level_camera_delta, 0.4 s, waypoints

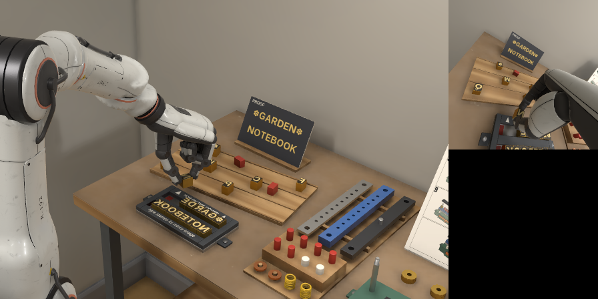R -61 799 1225, 4 100 1, 86 -4 50, 8, tips 22 46 177, 22 85 178, 9 63 90, -14 60 80, -31 59 72. Base. Camera 870, 1 52 86, 100 -3 0

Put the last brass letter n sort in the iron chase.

R487505471501463501492t502514496i502487496m500500500r499502499l501499500 B500500500
